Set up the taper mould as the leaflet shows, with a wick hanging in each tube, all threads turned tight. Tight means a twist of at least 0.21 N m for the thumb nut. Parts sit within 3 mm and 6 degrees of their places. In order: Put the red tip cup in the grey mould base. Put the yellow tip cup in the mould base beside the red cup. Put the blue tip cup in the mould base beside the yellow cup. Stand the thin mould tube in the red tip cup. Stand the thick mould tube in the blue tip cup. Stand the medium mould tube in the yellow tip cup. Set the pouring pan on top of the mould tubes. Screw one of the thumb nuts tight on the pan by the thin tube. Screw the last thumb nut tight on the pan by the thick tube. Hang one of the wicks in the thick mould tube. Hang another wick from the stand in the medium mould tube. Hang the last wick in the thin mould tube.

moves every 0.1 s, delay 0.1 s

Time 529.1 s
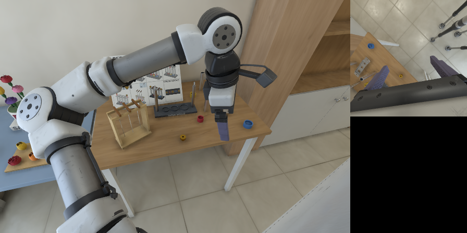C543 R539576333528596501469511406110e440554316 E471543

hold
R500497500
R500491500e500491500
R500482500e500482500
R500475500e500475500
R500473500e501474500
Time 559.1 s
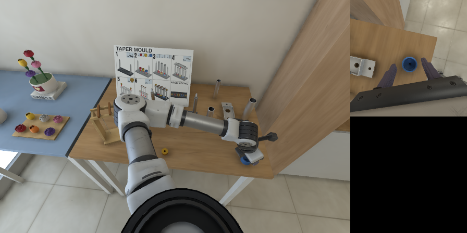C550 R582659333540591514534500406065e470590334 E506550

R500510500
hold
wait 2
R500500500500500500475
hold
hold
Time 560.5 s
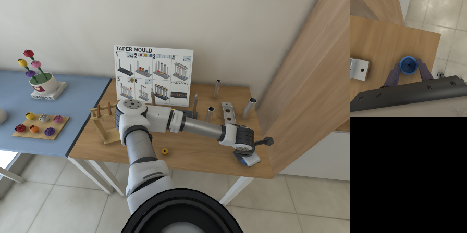C550 R582665333540590514534499406044e470593333 E506550

hold
hold
R499491500
R497482502
R485479510
R472482518
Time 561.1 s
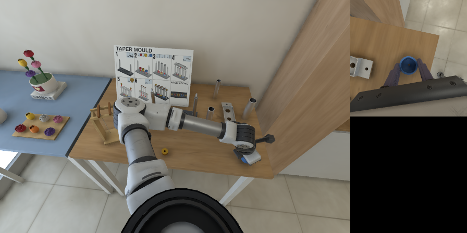C550 R581660334540590514534499406044e469591333 E506550

R460486527
R455489531
R452492534
R453493535
R452494536
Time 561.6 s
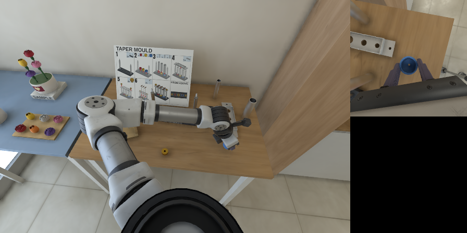C550 R560654348540590514534499406044e451582324 E506550

R452495535
R450496533
R449496531
R448496530
R449496531
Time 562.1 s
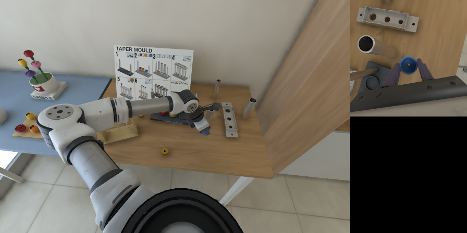C550 R532651366540591514534499406044e435577309 E506550

R454495536501500500500
R462494543
R475495548
R488497548
R497504537
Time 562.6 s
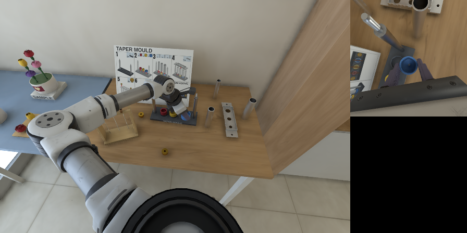C550 R516649385541590514534499406044e434578308 E506550

R500509523
R501509510
hold
hold
hold
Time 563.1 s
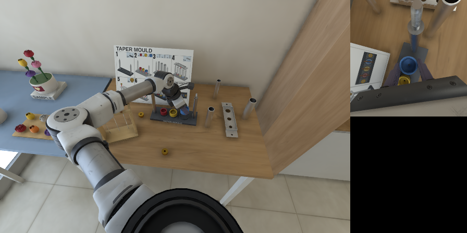C550 R516652394540590514534500406044e439581314 E506550

hold
R499508500
R499516501
R499520501
R500518500
R499514500
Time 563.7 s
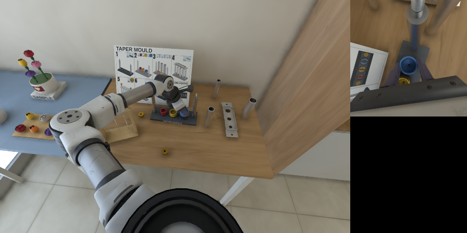C550 R515657394540590514534500406044e440584314 E506550

R500511500
R500506500
hold
hold
R500503499499500500510
hold
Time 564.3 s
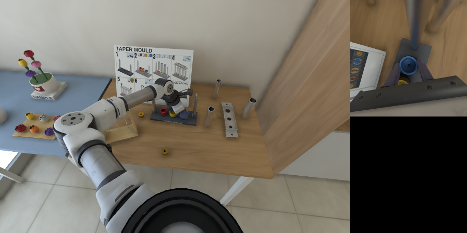C550 R515661394540590514534500406044e440586314 E506550

hold
hold
hold
hold
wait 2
R500491501
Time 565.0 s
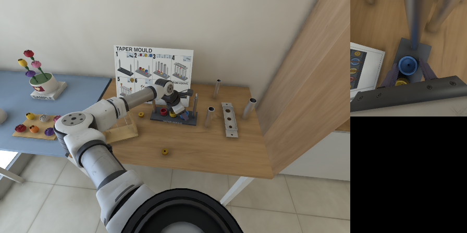C550 R515662394540590514534499406054e440587314 E506550

R500480502
R498471509500496500500
R498469518501491500500
R499469530501486499500
R502470536501483499491
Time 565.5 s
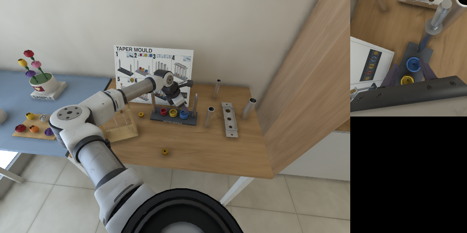C550 R515650399539590518542500409054e440581315 E506550

R509472537500481498500
R517474534501481499500
R526477528501481499500
R533480523502481499500
R537484520502481499500
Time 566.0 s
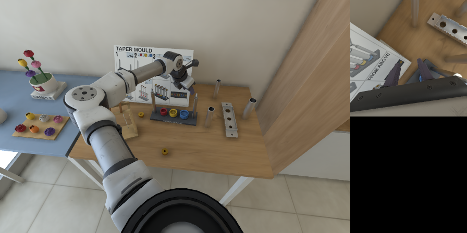C550 R522637415533589530569499427045e449572323 E506550

R538486519501481499500
R538488518501481499500
R539490518501481499500
R539492518502481500500
R539493518502481500500
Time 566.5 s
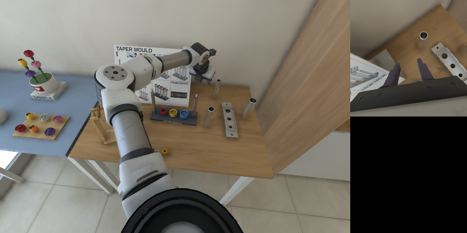C550 R542630425523588542588499453045e466564333 E506550

R538495518502481500500
R537499519501482500500
R535503518501486500500
R530508515501491500500
R517506509501495500500
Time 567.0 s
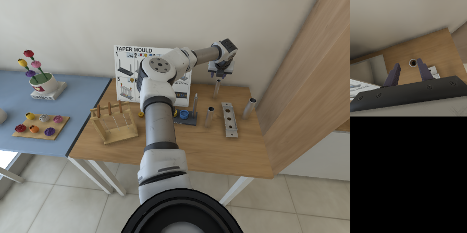C550 R560629434510587549598500480045e491563340 E506550

R506503503
hold
hold
hold
R497508499
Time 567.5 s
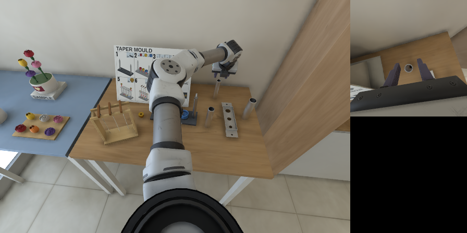C550 R563631436508586550599500483045e497565342 E506550

R495517499
R495525499
R499527500
R500524499
R501518500
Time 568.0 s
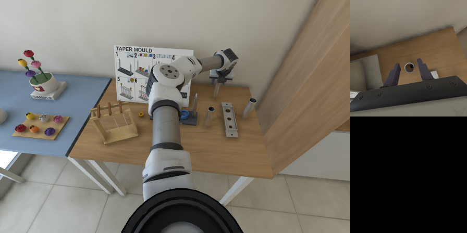C550 R562640435508587549599500483045e496569342 E506550

R500510500
hold
hold
hold
R500500500500500500475
hold
